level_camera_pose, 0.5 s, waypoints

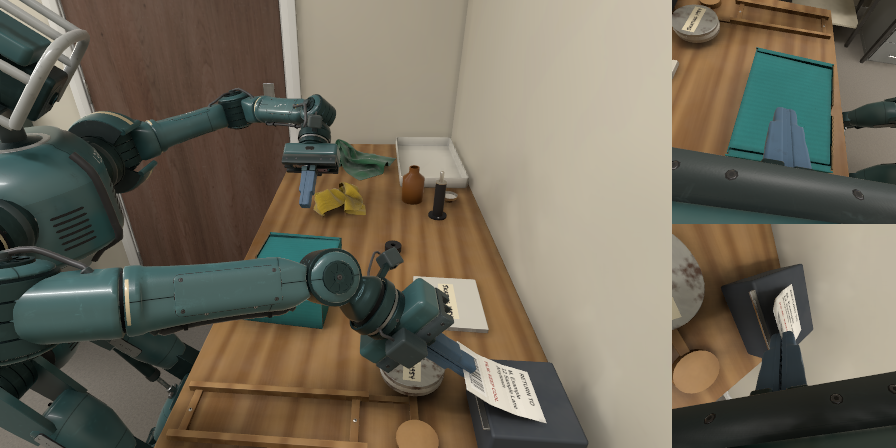R 149 412 355, 79 61 -6, 61 -79 -6, 0. L -69 375 735, -12 64 -76, -98 3 18, 0. Base. Camera 539, -1 50 86, 100 2 0
R537603339579561494561421494000 L483594434488564424402503518000 B500500500

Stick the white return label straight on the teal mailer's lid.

R531592339579561493561421494000 L483594434488564424402503518004
